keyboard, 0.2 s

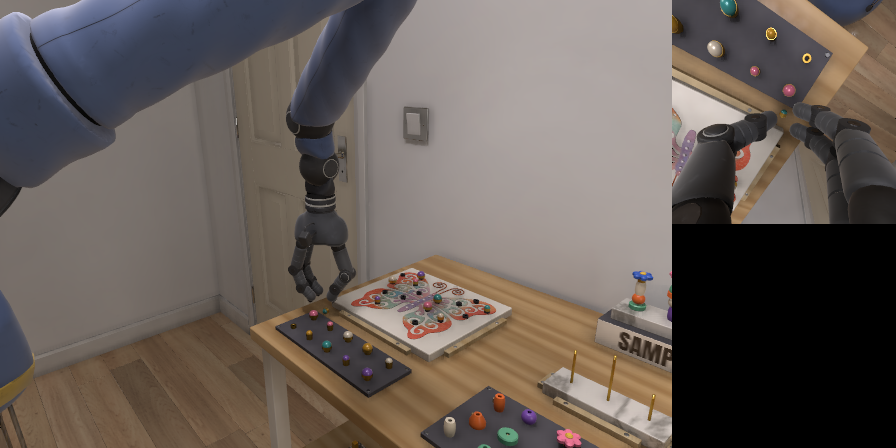R -43 454 920, -2 100 0, -90 -1 44, 18, tips 0 -20 176, 15 21 178, -15 19 178. Camera 512, -1 32 95, 100 4 0

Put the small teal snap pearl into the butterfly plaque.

> z5 index 0 5 1
